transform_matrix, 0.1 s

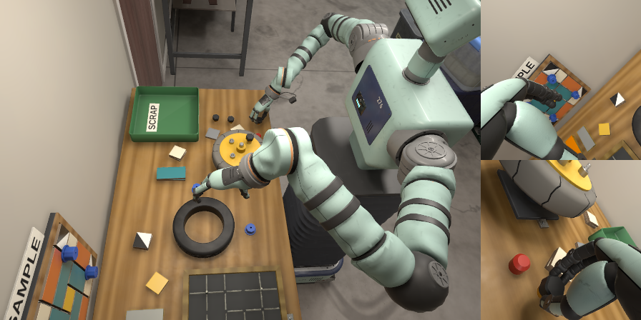R 295 -283 914, 0 1 -100, 88 47 0, 21, tips 13 22 104, 20 56 106, 5 56 105. L 487 277 1311, 0 0 -100, -100 0 0, 81, tips 13 10 103, 20 -89 104, 5 -89 105. Base. Camera 523 581 1898, -11 -55 -83, -99 7 9
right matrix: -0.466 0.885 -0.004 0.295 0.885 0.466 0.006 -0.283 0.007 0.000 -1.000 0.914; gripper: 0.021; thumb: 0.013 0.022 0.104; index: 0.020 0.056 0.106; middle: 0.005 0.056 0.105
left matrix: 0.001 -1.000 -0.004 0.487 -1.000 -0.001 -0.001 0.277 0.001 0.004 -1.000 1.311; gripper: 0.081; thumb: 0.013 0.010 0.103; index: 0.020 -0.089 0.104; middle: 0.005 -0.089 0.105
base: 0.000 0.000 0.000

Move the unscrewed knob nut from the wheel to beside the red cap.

right matrix: -0.416 0.909 -0.003 0.297 0.909 0.416 -0.003 -0.283 -0.001 -0.004 -1.000 0.891; gripper: 0.006; thumb: 0.014 0.036 0.100; index: 0.019 0.048 0.103; middle: 0.005 0.050 0.103
left matrix: 0.001 -1.000 -0.003 0.487 -1.000 -0.001 -0.002 0.277 0.002 0.003 -1.000 1.310
